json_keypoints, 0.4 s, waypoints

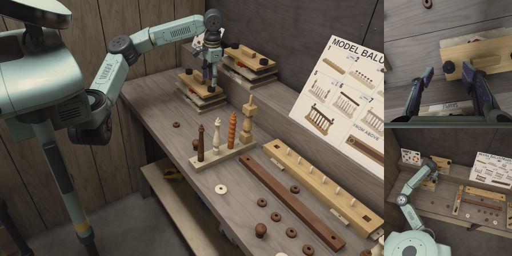R 762 110 154, 0 0 -100, 19 98 0, 63. Base. Camera 113 -821 763, 41 68 -61, 86 -51 0
{"arm": {"points": [762.5, 109.4, 273.9, 754.3, 69.0, 153.7, 770.2, 150.7, 154.0]}, "base": [0.0, 0.0, 0.000]}

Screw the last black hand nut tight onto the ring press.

{"arm": {"points": [706.2, 98.2, 309.9, 692.9, 31.5, 189.9, 719.0, 165.2, 190.0]}, "base": [-0.2, -0.2, 0.000]}
